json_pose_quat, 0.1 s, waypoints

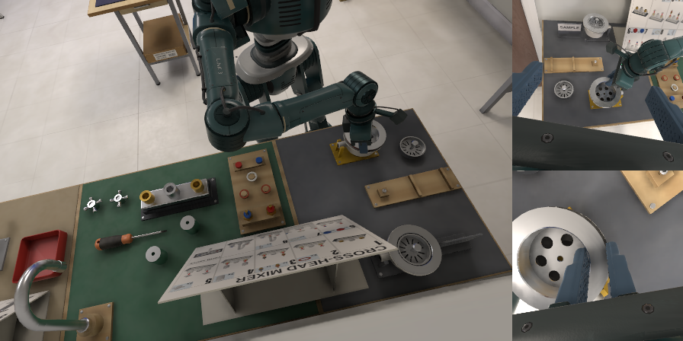R 441 -43 92, 22 16 -96, 67 -74 4, 20. L 342 147 434, 64 -51 -58, -62 -78 1, 110. Base. Camera 663 -465 763, -44 18 -88, 55 83 -11
{"right": {"position": [0.441, -0.043, 0.092], "rotation": [0.033, -0.923, -0.360, -0.134], "gripper": 0.020}, "left": {"position": [0.342, 0.147, 0.434], "rotation": [0.153, 0.839, -0.291, 0.433], "gripper": 0.110}, "base": [0.000, 0.000, 0.000]}

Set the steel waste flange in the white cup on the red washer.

{"right": {"rotation": [0.034, -0.923, -0.360, -0.133], "gripper": 0.034}}
